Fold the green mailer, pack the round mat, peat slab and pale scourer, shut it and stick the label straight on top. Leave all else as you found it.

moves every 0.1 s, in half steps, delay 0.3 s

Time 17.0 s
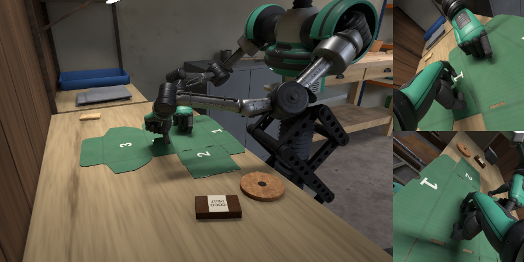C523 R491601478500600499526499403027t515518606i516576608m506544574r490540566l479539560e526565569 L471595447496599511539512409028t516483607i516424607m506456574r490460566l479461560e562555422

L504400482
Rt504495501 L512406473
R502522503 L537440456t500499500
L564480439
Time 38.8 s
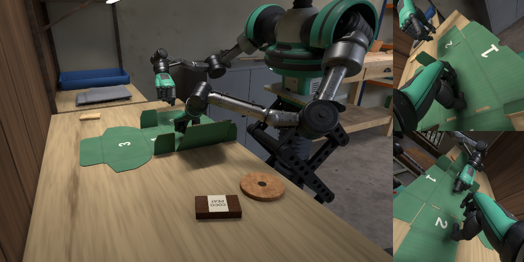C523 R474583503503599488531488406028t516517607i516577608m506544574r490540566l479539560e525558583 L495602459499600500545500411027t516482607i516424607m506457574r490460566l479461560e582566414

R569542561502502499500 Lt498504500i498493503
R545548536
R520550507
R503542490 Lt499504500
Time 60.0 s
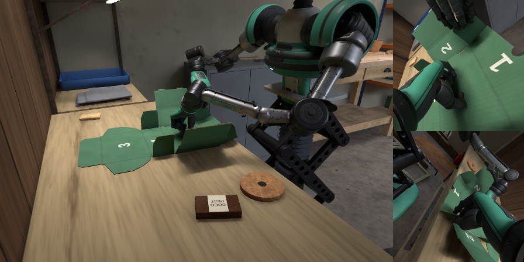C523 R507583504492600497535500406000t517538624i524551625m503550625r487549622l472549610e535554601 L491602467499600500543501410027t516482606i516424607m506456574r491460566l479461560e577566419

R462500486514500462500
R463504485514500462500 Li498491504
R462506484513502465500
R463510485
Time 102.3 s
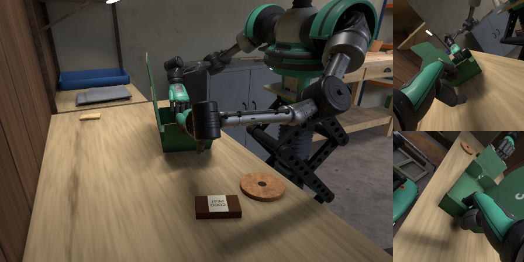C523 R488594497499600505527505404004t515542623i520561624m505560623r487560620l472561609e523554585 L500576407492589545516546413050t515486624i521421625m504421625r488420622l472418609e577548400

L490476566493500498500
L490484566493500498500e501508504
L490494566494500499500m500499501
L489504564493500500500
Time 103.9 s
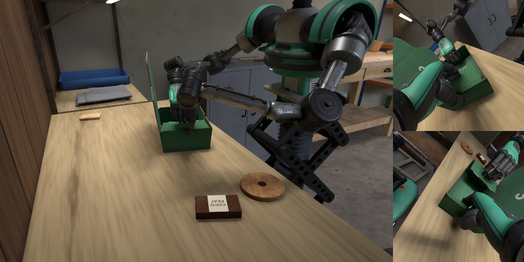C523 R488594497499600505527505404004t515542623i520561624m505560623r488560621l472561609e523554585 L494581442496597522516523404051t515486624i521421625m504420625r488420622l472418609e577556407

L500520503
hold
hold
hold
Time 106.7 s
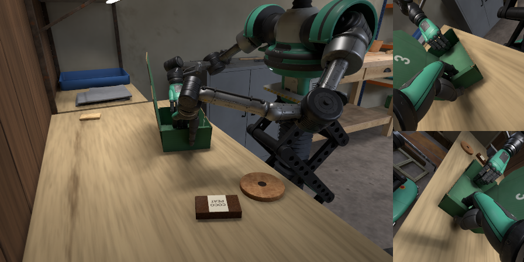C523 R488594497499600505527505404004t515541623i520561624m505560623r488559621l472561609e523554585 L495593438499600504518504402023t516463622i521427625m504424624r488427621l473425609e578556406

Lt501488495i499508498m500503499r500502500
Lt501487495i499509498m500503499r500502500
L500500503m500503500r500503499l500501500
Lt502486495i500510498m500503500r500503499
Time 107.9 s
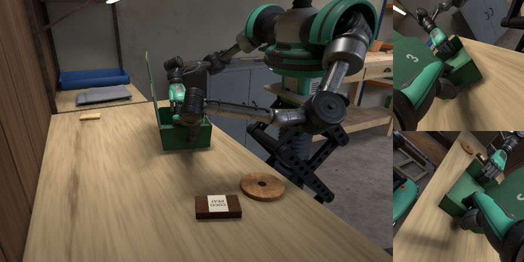C523 R488594497499600505527505404004t515541623i520560624m504559623r488558621l472561609e523554586 L495592436496598520517520404006t516455621i521435624m504433623r488432621l473428609e580558406

L500506500511500501500i500510497r500502500l500501500
L499506498517502502500t502483493r500502500l500501500
L499504498518500501500i500511497m500503499r500503499
L499500498517500502500
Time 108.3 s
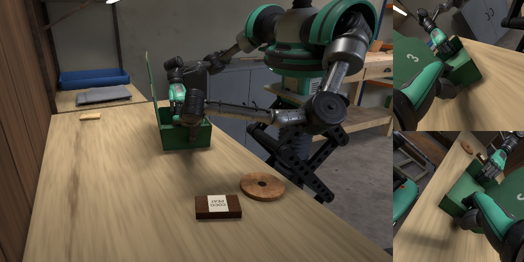C523 R488594497499600505527506404004t515541623i520560624m504559623r488558621l472561609e523554586 L495592436496598522517522404005t515455621i520436624m504434624r488433621l473429609e580558406

L500498500514500502500t502482492
R502502499 L500498500510500503500t502481491
Lr500501500
Rt500519492m501495498r500497499 L500496500504498502500i500509497
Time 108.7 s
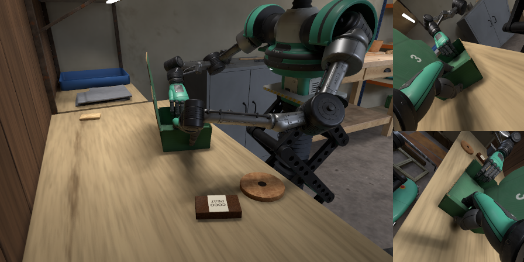C523 R488594497499600505527506404004t515541623i520560624m504559623r488558621l472561609e523554586 L495593436495595530516531406005t515456622i521436624m504435624r487434621l473428609e580559408

hold
hold
hold
R501502502492506499500 L500496503489498499500
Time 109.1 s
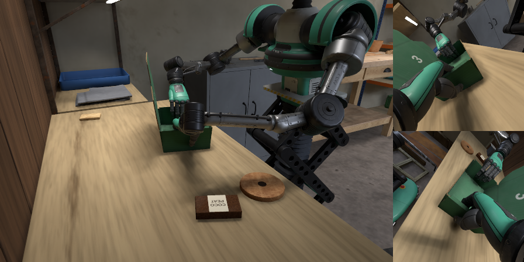C523 R488594497499600505527506404004t515541623i520560624m504560623r488558621l472561609e523554585 L495594436494594533516534407005t515456622i521437624m504436624r487435621l473428609e580559408

R501500502485510497500 L498496504475498497500
R501500504481514495500 L498496507465500494500r500502499
R500500503482514496500 L500500507462500494500t501482492i499511497m501504498r501503499l500502500
R500500500500510500500 L500502507462500494500
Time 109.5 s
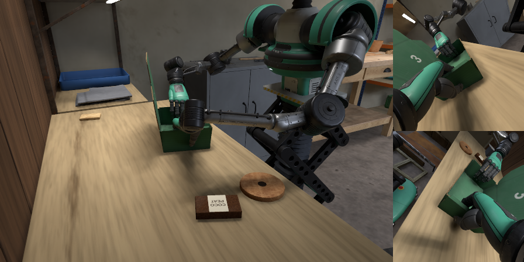C523 R488594497499600502524502403004t515541623i520560624m504560623r487559621l472561609e524555586 L495593436495596528517528405005t515456622i521436624m504435624r487434621l473429609e580559408

R502502496520504503500i500487495r501494497 L500504507465500494500
R501504492531500504500 L499504506468500494500t502481491m500504499l500501500e486482495
R502506493529500505500 L501508504471500495500t502480491r500501500l500501500
R502510496518500504500i500489496r500496498 L500514503480500497500
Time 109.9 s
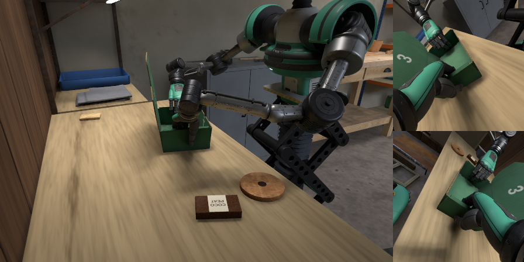C523 R488594497500600498517497402004t514541623i520560624m504560624r487560621l472561609e527556590 L495593437499600503517503402005t515456623i521437624m504436623r488435621l473431609e578556406

R502516499508500501500 L500520500l500501500
R500522500 L502526499
R500526500 L500534497
Rt502521491r501498499 L500534497t504476488i500511497r500501500l500501500
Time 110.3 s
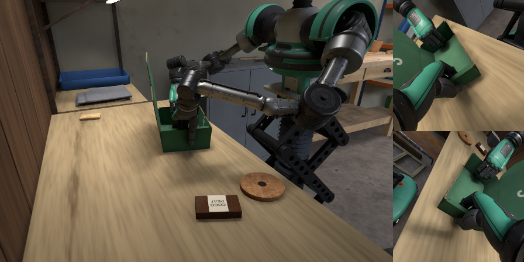C523 R488594497497599513517513402004t514540623i521559624m505559623r487559620l472561609e522554585 L495593437501599486517486402004t515456623i521437624m504437623r488436621l473431609e576553406

Rt505527487i499492497m500498500r501501501 L499528498499500496500
hold
hold
hold
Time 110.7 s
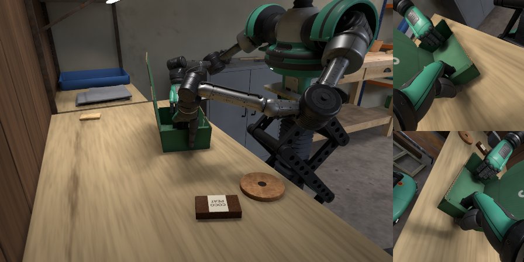C523 R488595496497599513517514402004t514539624i521558623m505558622r488558619l472561609e522554584 L495595437501599486517487402004t515456623i521437624m504436623r488436621l473432609e576554406

hold
Rt502513495i500495499m500498500 Lt502488495i500506499m500501500
Rt500499500i500499500m500499500 Lt500501500i500501500m500501500r500501500
Ri500501500m500501500r500501500l500501500 Li500499500m500499500r500499500l500499500
Rt500499500i500501500m500502500r500502500l500502500 Lt500501500i500499500m500498500r500498500l500498500
Rt500499500i500503500m500503500r500503500l500503500 Lt500501500i500497500m500497500r500497500l500497500
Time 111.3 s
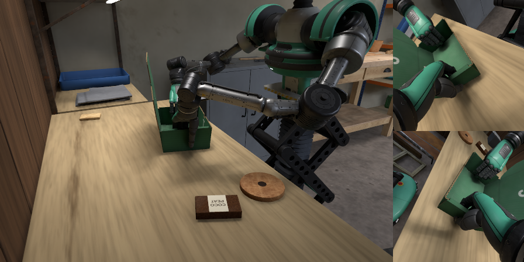C523 R488595497497599513517514402004t514540623i521559623m504560623r488560621l472561609e522554584 L495595437501599486517486402005t515456623i521437624m504436623r488436621l473433609e576554406

Rt500498500m500503500r500504500l500504500 Lt500502499i500496500m500497500r500496500l500496500
Rt501486500i500513501m500509501r500509501l500510500 Lt500515500i500488501m500490501r500491500l500492500
Rt501485500i500519502m500511501r500509501l500511500 Lt500518501i499484502m500491502r500492501
Ri500521502m500512502 L502506499i499481502m500493502r500496501l499497500
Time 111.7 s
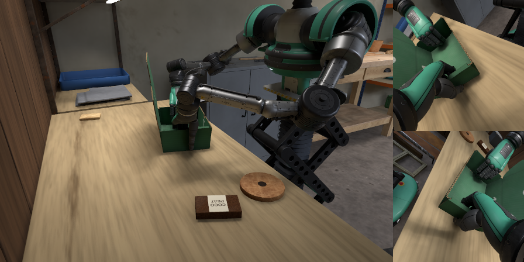C523 R488597497498599514517514402009t514537624i521560623m504562623r488562621l473563609e523555584 L495597437502599486517486402009t515459623i521436624m504434623r488434621l473431609e576554406

Rt500495500i500520502m499510502 Lt500508501i499482502m500494502r500501500l499501500
Rt500498501i500518502m499508502r499502500 Li500483501m500494501
Ri500516502 Li500484501m500495501r499501500
R499508498499500498500r500501500 L500510500503500500500m499496501
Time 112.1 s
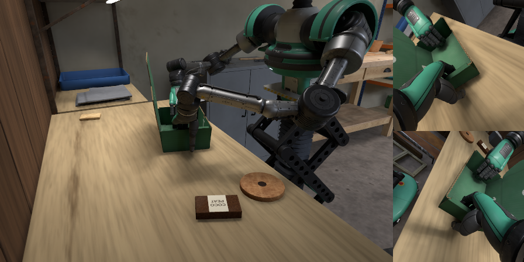C523 R488596497497599514517514402033t515523624i521570623m504571624r488571622l473574609e523554584 L495596437502599486517486402032t515475624i521429624m504427624r488426622l473424609e576554406

R500506500496500498500m500503501 L500506500506500501500i501487501
R498502501493500498500 L500502500508500501500
R498498501492500499500i501509500m500500501 L499498498508500501500m500500501
R500492500492500499500i501504500m500497500 L500494500508500501500i500497500m501504500
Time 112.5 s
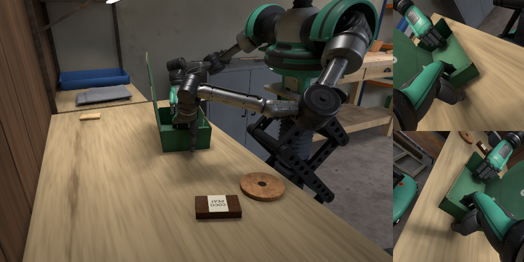C523 R488596497498599513517513402042t515521625i521578625m504578625r487573622l473575609e523554584 L495596437502599487517487402042t515479624i520422625m504422625r487427621l472425609e576554406

R500486500490500500500i500495500m500496499 L499488506510500500500i500505500m501506499
R502488499492500499500i500488500m500495499 L500490510508500501500i500512500m500506499
Ri500487500m500496500 Li500513500
Ri500490500m500497500 L500498503i500510500
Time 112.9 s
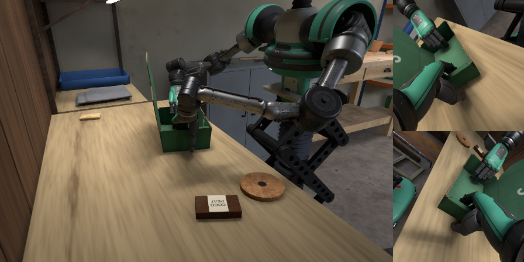C523 R488596497499600508517508402047t515521625i521588626m504579626r488573622l473575609e524555586 L495596437501600492517492402048t515479624i521411626m504421626r487427622l472425609e577555406

Li500506500
hold
hold
hold
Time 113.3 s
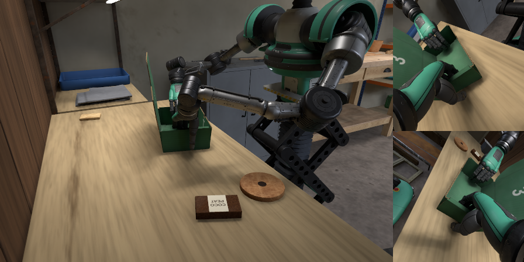C523 R488594496500600504517504402038t515521625i521575626m504573626r488573622l473575609e524555587 L495594438500600497517497402038t515479624i521425626m504428625r487427622l472425609e577555406

hold
L503500500
hold
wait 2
R500468500496500501500 L500468500503500500500
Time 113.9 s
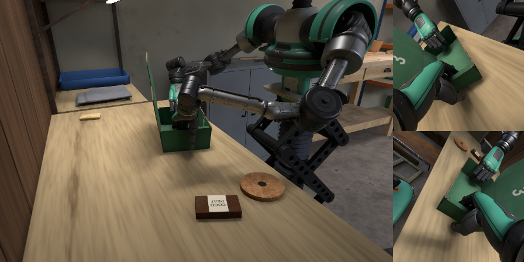C523 R488594496500600504517504402036t515521625i521573626m504572625r488573622l473575609e524555587 L495594438500600496517496402036t515479624i521428626m504428625r487427622l472425609e577555406

R500434500492500499500 L502434499506500501500
R500406500 L502406499506500501500
R502406503499500498500 L503408498
R495430516510500500500 L501432484492500499500
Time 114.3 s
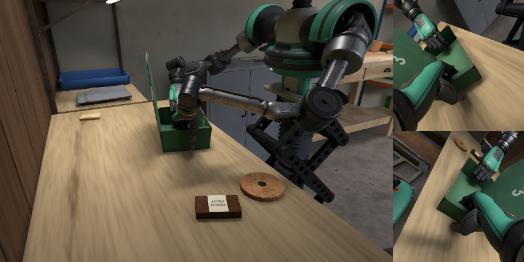C523 R488592496500600503517503402036t515521625i521573626m504572625r488573622l473575609e524555587 L495593438500600497517497402036t515479624i521428626m504428625r487427622l472425609e577555406

R489464529520500503500 L500464470482500496500
R485484537525500503500 L498484461476500495500
R487488535524500505500 L499488463476500495500
R493492523 L501492474483500498500
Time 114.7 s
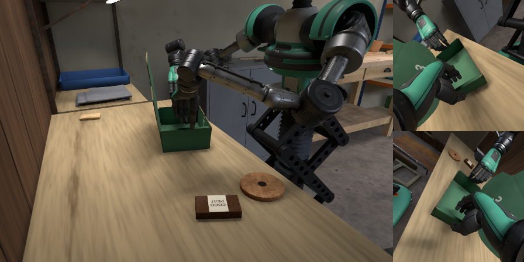C523 R488576496500600501517501402036t515521625i521573626m504572625r488573622l473575609e521550588 L495577438500600499517499401036t515479624i521428626m504428625r487427622l472425609e575550403

R497496510506500501500 L501496489
hold
hold
hold
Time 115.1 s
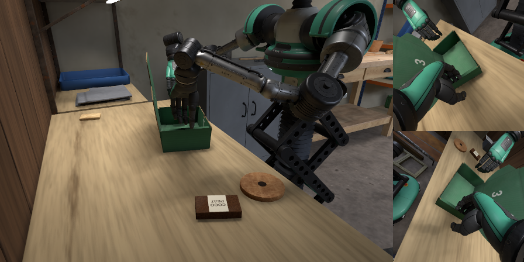C523 R485573504497599517517517403036t515521625i521573626m504572625r488573622l473575609e518546588 L495573430502599483517483403036t515479624i521428626m504428625r487427622l472425609e573546402

Lt505498500i500496500m500499500
Lt528486498i501477499m500487503r500495501l500499500
Lt548465486i503456492m500461502r499478501l497491499
Lt546446469i505440475m500442492r498457496l493478495
Lt520438457m501441478r496445483l490462483
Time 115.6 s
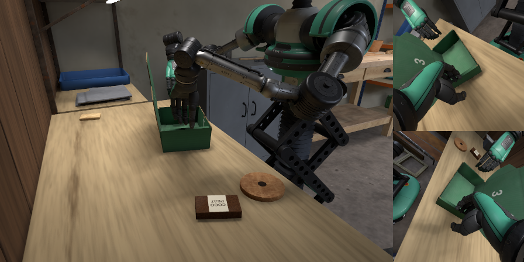C523 R485573504497598517517517403036t515521625i521573626m504572625r488573622l473575609e518546587 L495573429502598483517482403036t516478624i521427626m504428625r487427622l472425609e573545402

Lt494450462i502479485m501464481r497457481l491464479
Lt486472479i501492492r498478486l495477483
Lt491491494i500499499m500498498
Lt498499500i499515509m500510506r500502501l500499498
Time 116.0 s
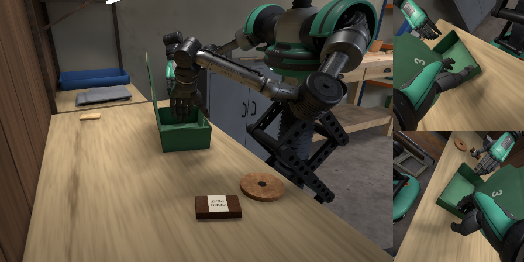C523 R485572504497598517517517403036t515521625i521573626m504572625r488573622l473575609e518546587 L495573429502598483517482403043t573425596i526366606m504368619r485383618l465401604e573545402

Lt502503503i498540513m500532512r502520509l502509507
Lt502504503i497549504m500550506r503542509l504528512
Lt503503502i498540494m500547496r503549499l506543506
Lt504503501i499519494m500527493r502537492l505540496
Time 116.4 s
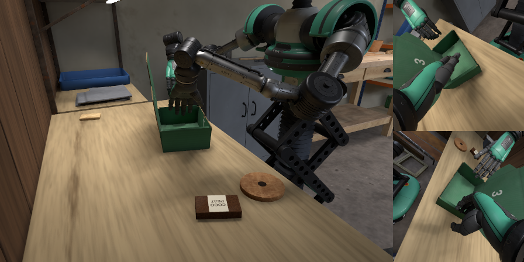C523 R485573504497598517517517403036t515521625i521573626m504572625r488573622l473575609e518546587 L495573429502598483517482403023t559398576i526364604m504356611r483362605l461379587e573545402

Li500507497
Lt502502501i500503498m500504497
Ll501502499
Rt505502500i500504500m500501500 Lt500501501
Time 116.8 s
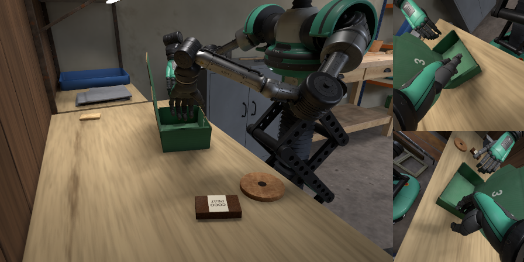C523 R485573504497598517517517403036t515521625i521573626m504572625r488573622l473575609e518546587 L495573429502598483517482403000t563402578i523417606m505412614r486416609l467423596e573545402

Rt529516497i501522499m500512502r499505501l500501500
Rt548536485i503544492m500532503r498525501l497510499
Rt546554469i505559475m500564488r497546495l492527493
Rt519561457i504543476m501564477r496557481l489539483
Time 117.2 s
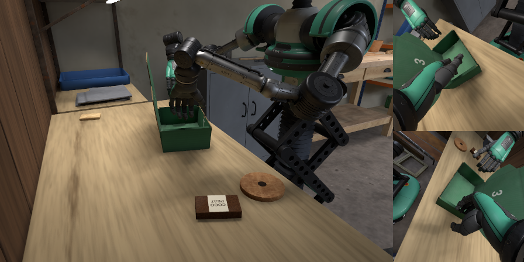C523 R485573504497598517517517403037t516522625i521574626m504572625r488573622l473575609e518546587 L495573429502598483517482403000t565404579i523420605m505416611r487422606l468431591e573545402

Rt493549463m501543476r497540480l491534479
Rt486528479i501509491m501517486r498520485
Rt493509493i500502498m500504496
Rt498500501i499485509m500491507r500498501l500502499
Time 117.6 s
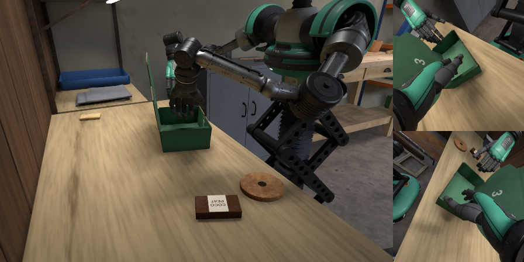C523 R485573504497598517517517403046t570565604i525627611m503624623r485610621l467594605e518546587 L495573429502598483517482403000t564404580i523420605m505416611r487422606l468431591e573545402

Rt503497503i497461513m500466516r502480511l502492507
Rt504495503i497449505m500445510r503458511l505472513
Rt504495503i498461496m500451499r503448501l506456506
Rt503497501m500471494r502461492l505461496
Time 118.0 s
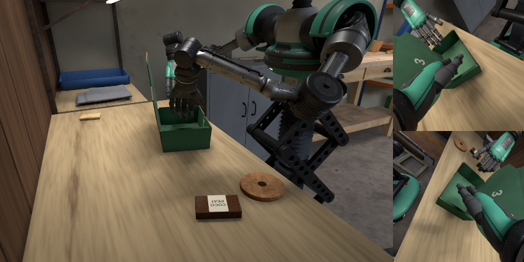C523 R485573504497598517517517403027t560602575i526637603m504649606r483639603l460622586e518546587 L495573429502598483517482403000t564404580i523420605m505416611r487422606l468431591e573545402

Rt502498501i500493497l503477493
Ri500497498m500494497
Ri500498499l501497498
R500512500i500493495m500491493r501494495l501494495 L500510500i500506496m500506496r500506495l501505496
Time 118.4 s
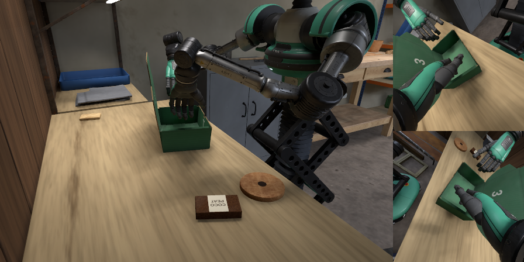C523 R485573504497598517517517403000t563596579i523584607m504590614r486584609l467577596e518546587 L495573429502598483517482403000t564404580i523420605m505416611r487422606l468431591e573545402

R500534503 L498532501502500499500m500507495r500507495
R499546506t498501500i500494496m500493496r500494496l500496497 L497546500t498499500i500506497m500506496r500506496l500505497
R498544504501500502500t496502499i500495498m500495497r500495498l500497498 L500542500t496498499i500505498m500505497r501505497l500503498
R498534501t494503499i500495497m500494497r500495497l500497498 L500532500t496498499i500505497m500506497r501505497l500503498
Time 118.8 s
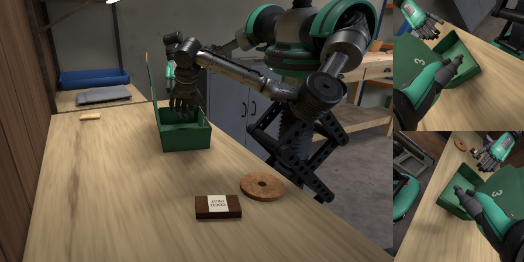C523 R485573504497599517517517403000t564595580i523579604m505582610r487576604l469567590e518546587 L495573429502598483517482403000t564404580i523421603m505417610r487423605l469432590e573546402

R500528500t502499500i500497500m500497500r500497500l501497499e504502505 L500526500t502501500i500502500m500504500r500503500l501503499
R501524502 L500526500r500501501
R501530504502500499500 L502530499
R500536503m501501503 L502534496m500499503
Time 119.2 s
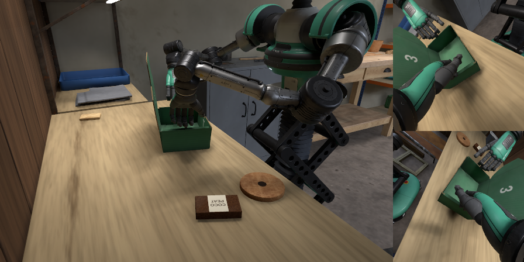C523 R485581505497598518517518403000t561597579i523571599m505574604r487569599l469562586e520548588 L495581429503599483517483403000t561403579i523429599m505426604r488431599l469438586e574548403

R498540504m501501504 L501538494
R499540506m501502506 L501538492m501497507
Rm501503508 Lm501496509
Rm501503509 Lm501496510
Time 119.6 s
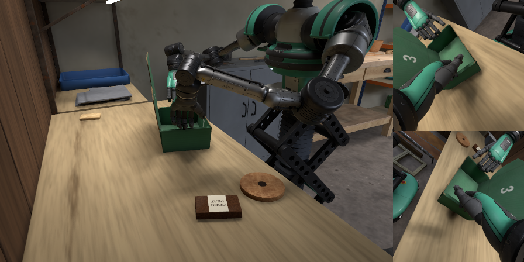C523 R485583504496599514517515403000t564595580i523570600m504571601r487568600l470560586e521548589 L495583430501599485517485403000t564404580i523429600m504430600r488432600l470440586e575549403

Rm501504510 Lm501495511
hold
R499532508m500505510 L501530492m501494511
R495514504512498496500 L501514492m501494510
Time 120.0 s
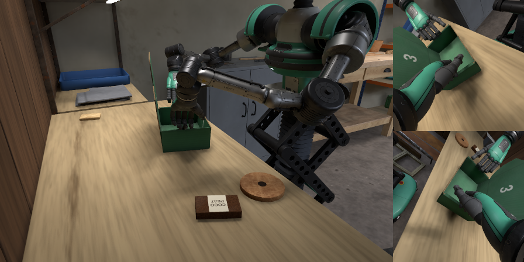C523 R485583504495599512516513402000t564595580i523570600m505570600r487568600l470560586e521549590 L495584431500599486517486402000t564404580i523429600m505430600r488432600l470440586e575550403

R490492500512496496500m500505510 L502492493m501493510
R490466497m501505508 L501468494m501493509
R493446498 L500450497m500494505
R500452500m500501499 L500454500496500498500m500498500
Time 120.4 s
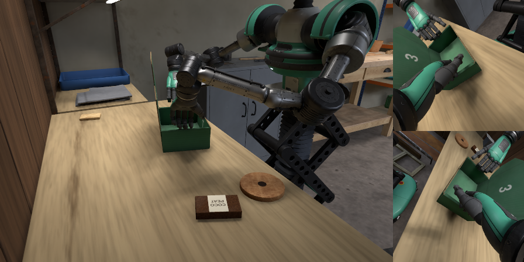C523 R485583504495599513517513402000t564595580i523570600m505571604r487568600l470560586e521548590 L495583430500599486517486402000t564404580i523429600m505430604r488432600l470440586e575550403

Rm499498495 L504476502m499502496
Rm499497494 Lm499503496
Lm500503495
Lm500503496
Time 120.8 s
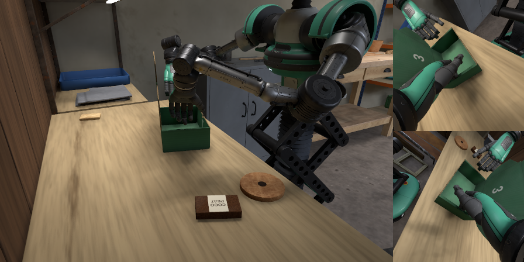C523 R483575504496599517518517403000t564595580i523570600m506575612r487568600l470560586e518546587 L495575429503599484517484403000t564404580i523429600m505423612r488432600l470440586e573547402

hold
R500498503500502500500 L505500496
R498484524494512499500 L529502473503498500500
R495470549490524500500 L559506445506494501500
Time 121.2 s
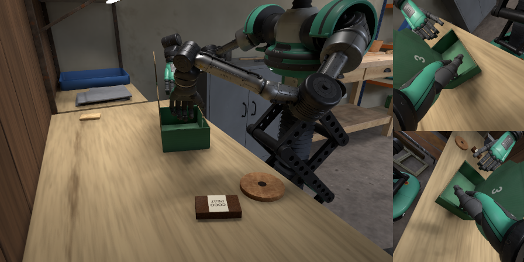C523 R484575504497598517518518403000t564595580i523570600m505573606r487568600l470560586e518546587 L495575430503599483517483403000t564404580i523429600m505426607r488432600l470440586e573546402

R493462566487532500500 L578508428508492501500
R494460568487532500500 L582508427510492503500e596500451
R494460568487532500500 L580508426508492501500
R493462566487532500500 L578508428508490501500
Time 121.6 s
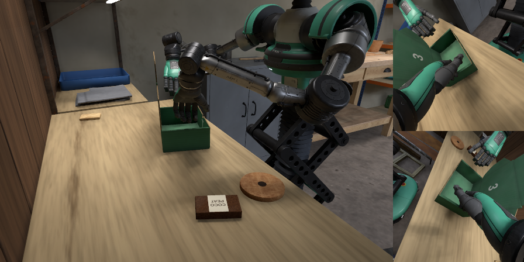C523 R483572508498599514510514402000t564595580i523570600m505572606r487568600l470560586e520544592 L500575424503599485519485403000t564404580i523429600m505428605r488432600l470440586e579547399

R491462567487534500500 L578510428508490501500
R493464563488530501500e552432568 L578510428508492501500
R496476541493520500500 L578508428507492500500
R499490516 L577508426507492500500
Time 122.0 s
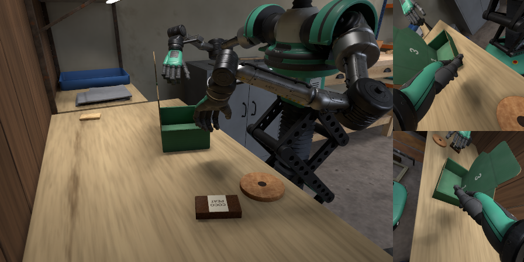C523 R482564521500600505488505401000t564595580i523570600m505572606r487568600l470560586e529538607 L516577410502600491525491404000t564404580i523429600m505428605r488432600l470440586e598547390

L577508426508492501500
L572510430507492502500
L549506455
hold
